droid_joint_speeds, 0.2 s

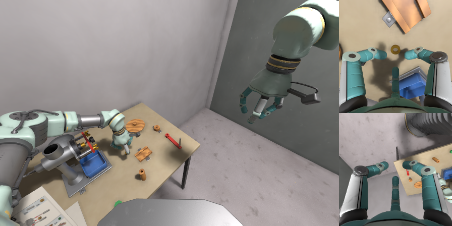R joints 142 47 -126 110 -89 101 113, 424 -266 1198, 0 1 -100, 7 100 1, 38, tips 0 -27 146, 24 13 147, -24 14 146. L joints 83 37 -114 82 -112 72 -119, 539 264 828, 0 0 -100, -82 -58 0, 42, tips 0 29 132, 25 -14 133, -25 -14 133. Torso joints 423. Base. Camera 111 1 1468, 76 1 -65, 1 -100 0

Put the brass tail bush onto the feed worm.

[0.00, 0.00, 0.00, 0.00, 0.00, 0.00, 0.00, 0.74, 0.000, 0.000, 0.000, 0.000, 0.000, 0.000, 0.000, 0.000, 0.000, -0.24, -0.08, 0.03, -0.22, -0.01, -0.20, -0.01, 0.70, 0.000, 0.000, 0.000, 0.000, 0.000, 0.000, 0.000, 0.000, 0.000, 0.000, 0.000, 0.000, 0.00]
